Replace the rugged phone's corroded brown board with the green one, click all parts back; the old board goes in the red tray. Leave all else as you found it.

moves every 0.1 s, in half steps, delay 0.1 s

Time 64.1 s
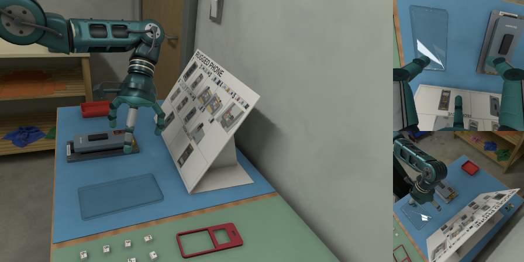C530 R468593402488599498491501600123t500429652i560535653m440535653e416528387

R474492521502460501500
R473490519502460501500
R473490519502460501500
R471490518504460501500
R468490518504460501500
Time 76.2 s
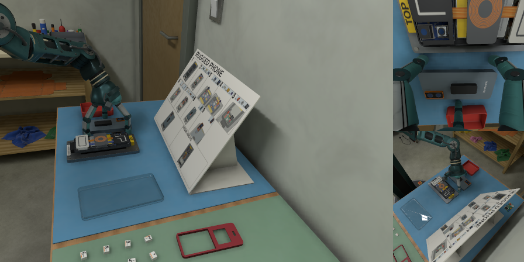C530 R436620451498600500401499515139t500426653i564537653m426543652e392533401

hold
R500498500
R500496500
R500494500
hold
R500496500
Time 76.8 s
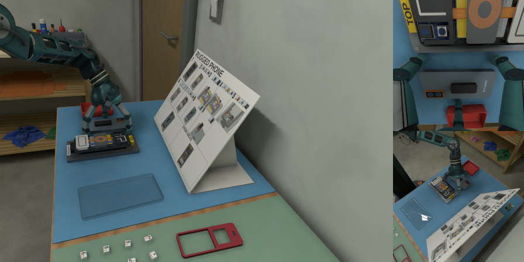C530 R436619451498600500401499515140t500424652i565537653m427542653e392534401

Rm501499500
Rm502499500
Rm503498500
R500498500t500502500i498499500m501499500
R500482500t500508500i493496500m505497500
R500464497500498500500t500510500i490494500m509495500
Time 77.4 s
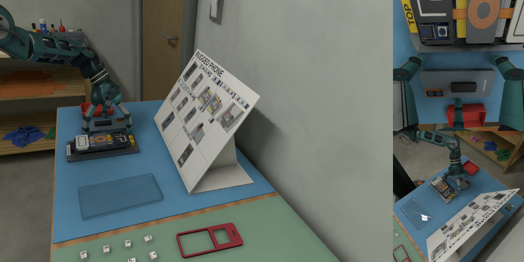C530 R436619451498600500401499515137t500425652i564537653m430540653e391534401

R501450483500488497500t500509500i490494500m509495500
R501448466500476497500t500506500i490494500m509495499
R500460447500466497500t500504500i490494500m509495499
R502472438500462497500t500504500i490494500m509495500
R502484431501462496500t500505500i490494500m510494500
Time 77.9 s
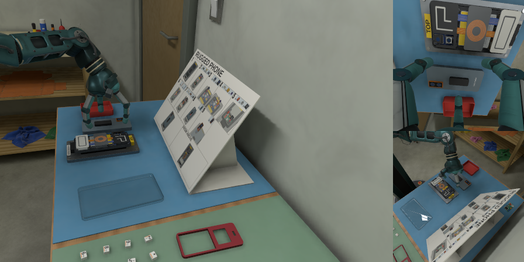C530 R436608443501600500400501497106t500437652i548528653m444532652e385543385

R504486432501462496500t500507500i490494500m511494500
R502488431501464496500t500508500i490494500m510494500
R503486434501466498500t500508500i489494500m510494500
R503490444501474498500t500508500i491495500m510494500
R503492460501484498500t500509500i495497500m510494500
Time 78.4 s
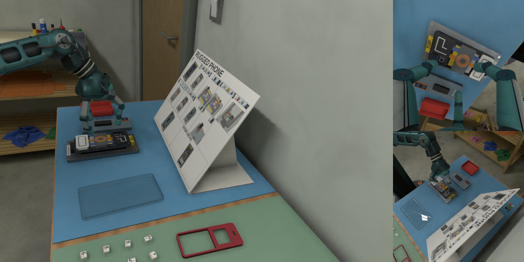C530 R437604426503600502406504466076t500448652i534520653m459524653e376548367

R501500478t500512500i497498500m511494500
R500506493t500512500m505497500
R500510500497500500500t500511500m505497500
R500510500t500502500i496498499m504498499
R500508500t500504498i491495497m510494497
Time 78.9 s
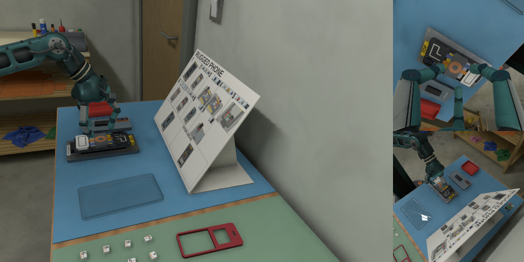C530 R437604422504600502408504462055t500463653i530517653m469518653e375548365

R500506500t500501500i499499500m501499500
R500506500t500506499i496498499m504498499
R499508502t500501501i505503501m496502501
R499508502m497502501
R500506500
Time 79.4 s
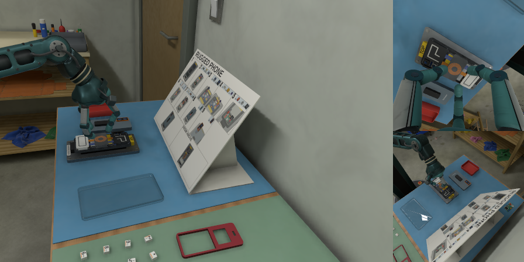C530 R437606422504600501408504462044t500467652i525514652m474515651e375548366

R500506500
R500506500
R500504500
R500504500
R500504500
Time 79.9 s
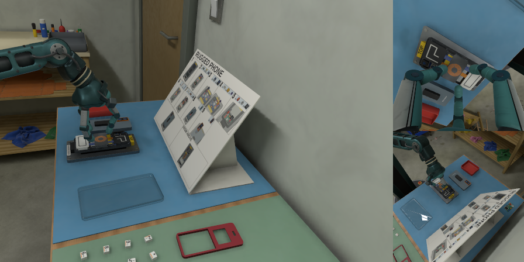C530 R437608423504600501408504462050t500466652i529517652m471517652e375548366

R500504500
hold
R500502500
hold
hold
hold
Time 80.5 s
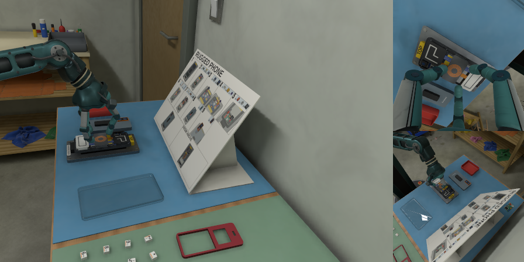C530 R437609423504600501408504462050t500466652i529517652m471517652e375548366

R501510498
R501520498501500498500
R500520500
R498514499
R500508500
hold
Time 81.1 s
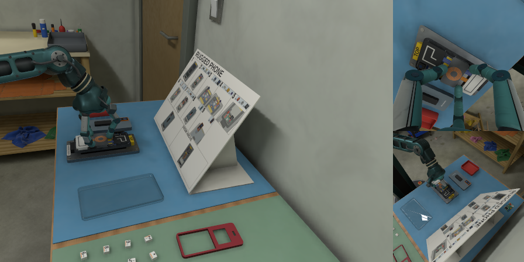C530 R437612422504600502408505462050t500466652i529517652m471517652e375548365

hold
Rt500503500i498499500m502499500
Rt500508500i494496500m507496500
Rt500501500i499499500m501499500
Rt500505498i494496498m507496498
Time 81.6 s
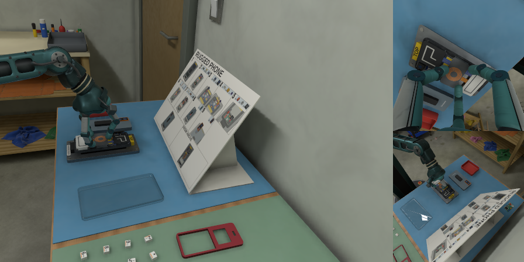C530 R438612422504600502408505462044t500471653i527515652m474515652e375548365

Ri494496498
Rt500506499i492496498m507496498
hold
Rt500504499i492495498m507496498
Rt500505498i493496497m508496497
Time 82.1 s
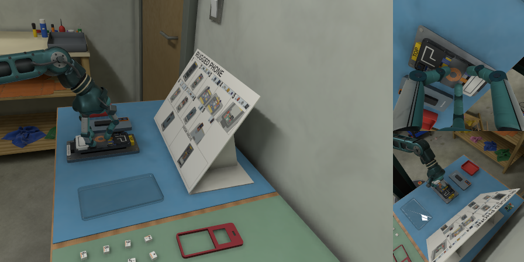C530 R437612422504600502408505462037t500473652i523513652m477513652e375548365

Rt500506498i492495497m509495497
R502500501500500503500t500507497i491495496m509495496
R502498501499500504500t500508497i490494496m510494496
R503498502498500506500t500509497i489494495m511494495
R503496502497500508500t500510497i488493495m512493495
R503494502497500508500t500511496i487493494m513492494
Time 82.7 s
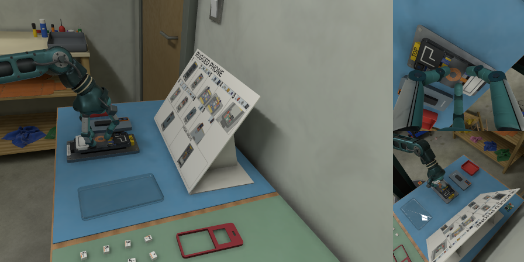C530 R437612422502600501408502462037t500472651i523513652m478513652e376548367

R503494502497500508500t500512496i486492493m514492493
R503494502497500508500
R503496502497500508500
R502496501497500508500
R500496500497500508500t500510497i495497498m506497498
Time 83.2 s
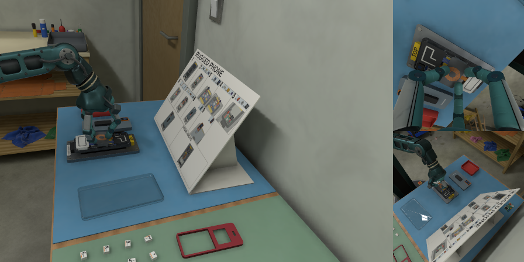C530 R438611423497600499408496462032t500471652i519511650m481511650e379547369

R500494500m505497498
R500492500501500498500
R498488499504500491500
R497488498505500486500
R497492498504500488500
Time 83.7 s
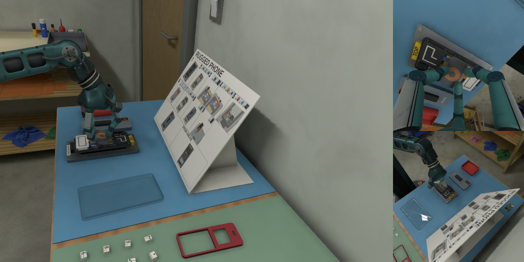C530 R438609423497600499408497462032t500471653i519511650m481511650e377548368

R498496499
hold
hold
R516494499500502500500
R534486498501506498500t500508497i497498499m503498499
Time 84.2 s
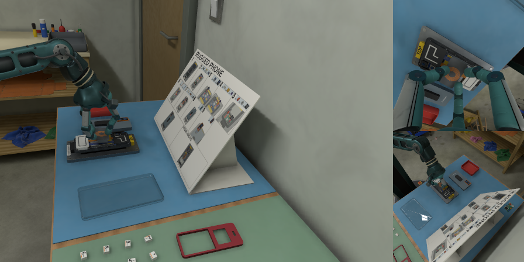C530 R438608422501600500408501462032t500471653i519511650m481511650e377548367

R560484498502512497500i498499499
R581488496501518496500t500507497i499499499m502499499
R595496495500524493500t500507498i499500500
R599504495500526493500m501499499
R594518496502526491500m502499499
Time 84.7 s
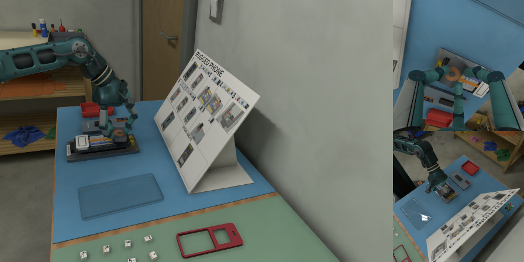C530 R454606422504600501404504473032t500470652i519511650m481511650e385546372

R585532497503524492500t500508497i497498499m503498499
R568542497502520494500i496498498
R552544497501514496500
R532540497501510496500
R518532499501506496500
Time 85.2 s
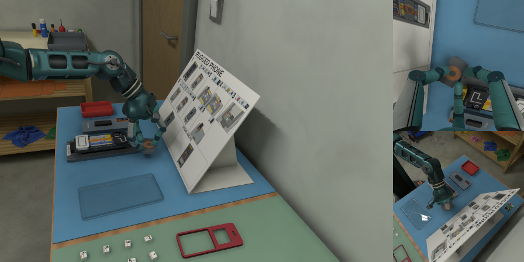C530 R474614421509600501401509492032t500471653i519511650m481511650e400539381

R507522500500504497500
R500514500t500506498i499500500m501500500
hold
hold
R500502500
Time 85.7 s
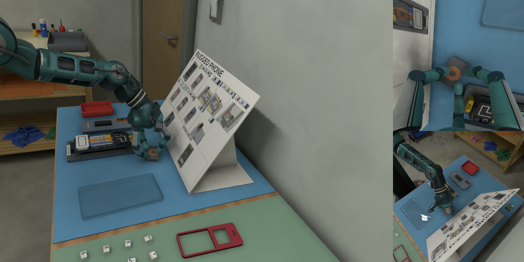C530 R476619421511599501401511495032t500471653i519511650m481511650e403537384

hold
hold
Rm501499499
Rt500503498i502501500m498501500
Rt500496499i509505501m491505501
Rt500492500i513508502m487508502
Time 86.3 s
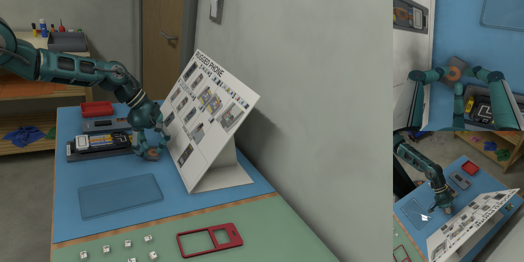C530 R476619421511599501401511495033t500471652i519511650m481511650e404537384

Rt500491501i513507502m487508502
hold
hold
Rm499501500
hold
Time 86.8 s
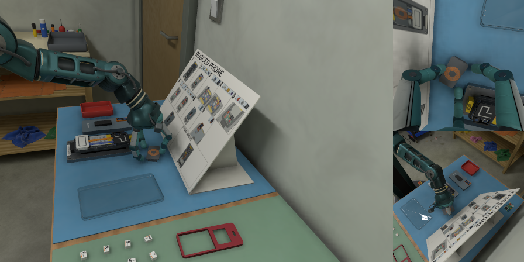C530 R476619421511599501401511495060t500462653i533519652m467519652e404537384

R500498500
R500496500
hold
R500498500
R500498500
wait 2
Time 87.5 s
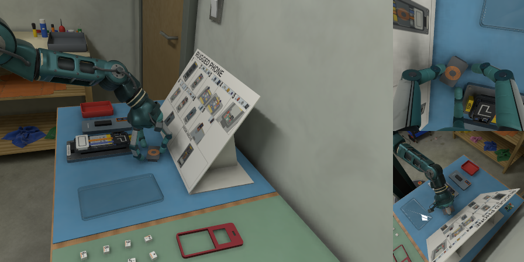C530 R476618421511599501401511495060t500462653i533519652m467519652e403537383

R500492500t500503500i498499500m502499500
R497482500t500505500i496498500m504498500
R482466501500496500500t500505500
R458454498499490502500t500505500i496498500m504498500
R430452496500484503500i496498500m504498500
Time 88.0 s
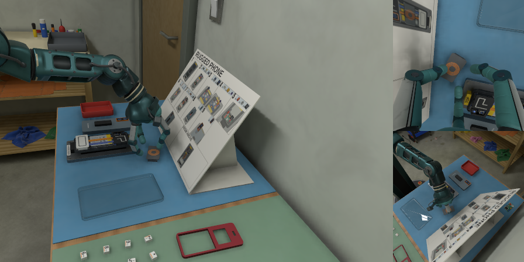C530 R472612421511599501401511492051t500467653i530517652m470517652e398541380

R408460495500480503500t500504499i496498499m504498499
R394476494499478504500t500501500i499499500m501499500
R388490495498476506500i499500500m501500500
R385502495498476506500i500500501
R388506495499478504500
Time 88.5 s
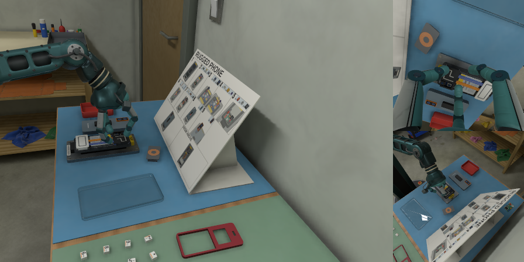C530 R446607419507600502404508473045t500469653i527516652m473516652e378548367

R400508496499482504500
R414508497500484503500
R437508497499490502500
R455508496499494502500
R477504500
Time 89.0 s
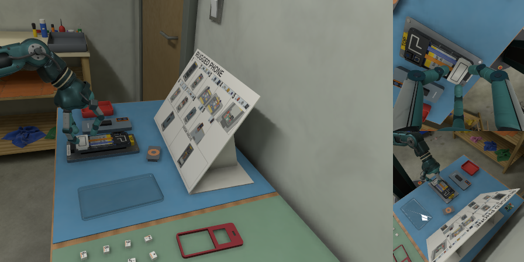C530 R427608418506600502408506462045t500469653i527516653m473515652e369549358

R492502501
hold
hold
R500510500
R500520500
R500522500
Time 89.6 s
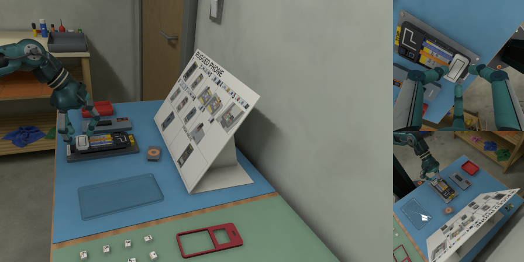C530 R425609418505600502408505462045t500469653i527516653m473515652e368549357

R502516501
hold
hold
hold
Rt500506500i495497500m504498500
Rt500510500i491495500m509495500
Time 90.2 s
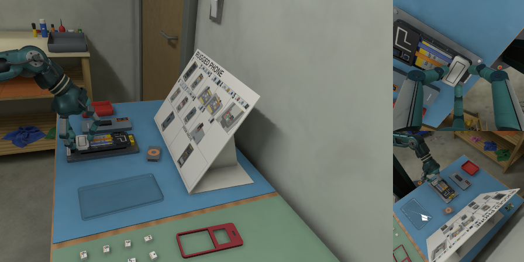C530 R425613419505600502408505462045t500469653i527516653m473515652e368549357

Rt500504499i495497498m504498499
Rt500508497i490494496m509495497
Rt500508497i489493495m510494496
Rt500510497i489494496m511494496
Ri488493496m511494496
Rt500511496i487493495m512493495
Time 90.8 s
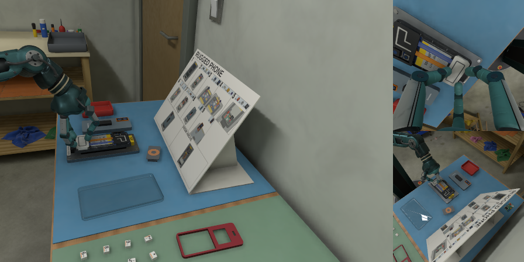C530 R425612418505600502408506462032t500475652i520512652m479512652e368549357

Rt500512496i486492494m513492494
R502502501500500503500t500513495i486492493m514492493
R503502500499500504500t500514494i485491492m515492492
R503500500498500506500
R502498501497500508500
R502496501497500508500
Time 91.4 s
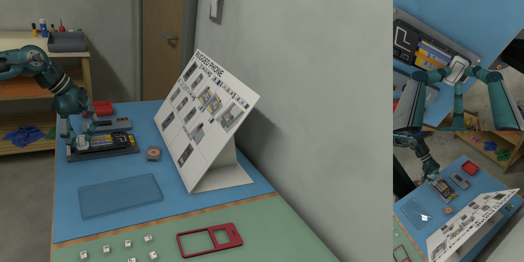C530 R425612418503600501408504462031t500475652i520511652m480511652e368549358

R503496500498500509500
R503494500497500510500
R504492501496500509500
R502494501496500509500
R502498501496500509500
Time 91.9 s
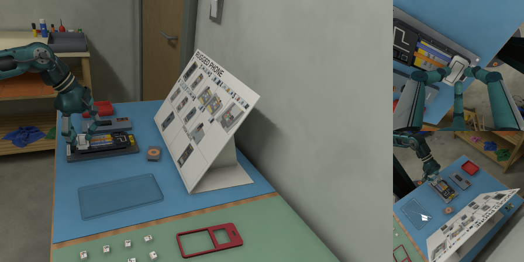C530 R425611418498600499408498462028t500474653i517510651m482510651e370549360

R502496501498500506500
R500492500500500500500
R498490499502500494500
R497488498504500488500
R497488498507500488500
